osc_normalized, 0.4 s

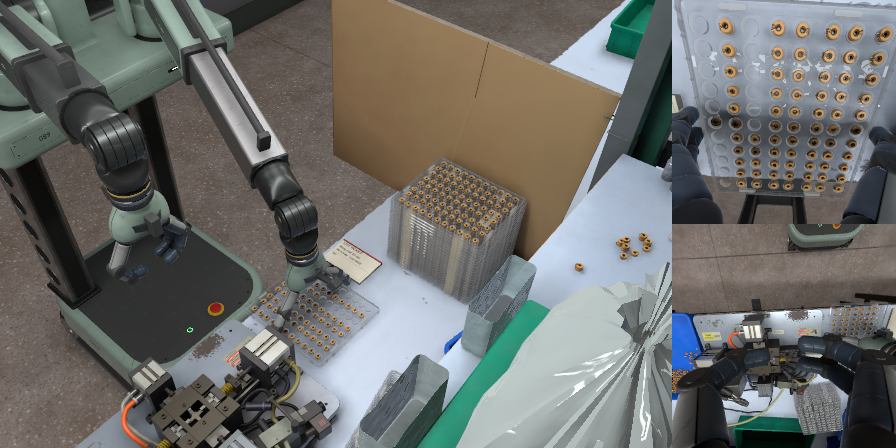R 592 -282 272, 0 0 -100, 0 100 0, 26, tips 0 -22 129, 12 21 131, -12 21 130. L 691 -42 13, 8 2 -100, -1 -100 -2, 126, tips 0 96 131, 12 -92 135, -12 -92 135. Camera 1249 -600 1034, -47 53 -71, 75 66 -1

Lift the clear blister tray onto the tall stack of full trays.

[0.000, 0.000, 0.000, 0.000, 0.000, 0.000, 0.57, 0.000, 0.000, 0.000, 0.000, 0.000, 0.000, 0.000, 0.000, 0.000, 0.001, -0.002, 0.017, 0.000, 0.000, 0.000, -1.00, 0.000, 0.000, 0.000, 0.000, 0.000, 0.000, 0.000, 0.000, 0.000]
